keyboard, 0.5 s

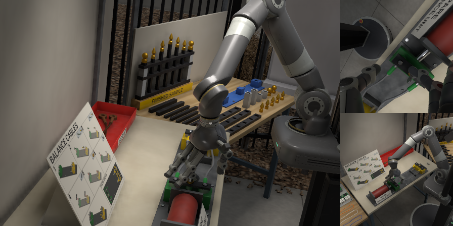R 223 788 1483, 12 99 7, -88 14 -46, 66, tips 0 -50 175, 30 122 159, 0 40 178, -30 124 157. Camera 1751, 5 38 93, 99 -13 0

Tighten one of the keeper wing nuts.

> a15 f1 w4 z11 middle 0 6 0
